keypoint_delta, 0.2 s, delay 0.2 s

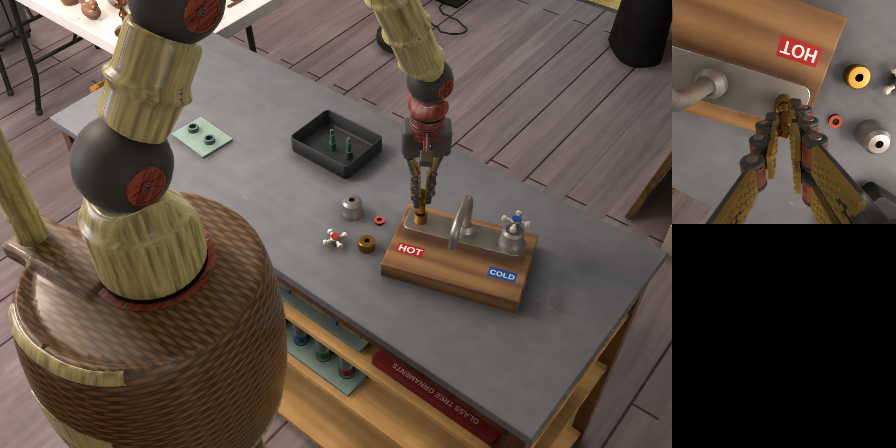R 134 1040 1077, 0 100 0, -100 0 5, 9. Base. Camera 1178, -3 72 69, 100 4 0

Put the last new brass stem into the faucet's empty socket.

R500510499491500501509500500 B500500500
